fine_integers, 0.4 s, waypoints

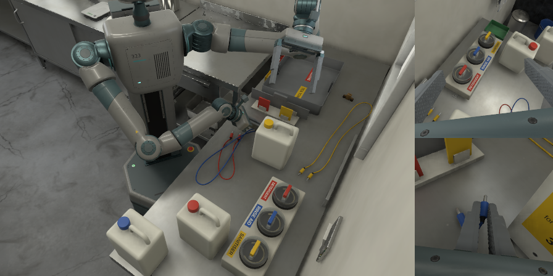R 387 421 872, 10 76 -64, 99 -13 0, 12. L 583 370 1285, 63 -44 -64, -35 -90 28, 128. Base. Camera 1197 -151 1899, -62 23 -75, 35 94 0
38692,42123,87168,-18323,-16007,-8495,1228,58333,36995,128478,25119,-3034,10509,12800,0,0,0

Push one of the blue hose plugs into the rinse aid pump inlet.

42010,33414,91025,-19268,-15155,-8958,9,58303,36881,128522,25134,-3046,10524,12800,3,-6,-5
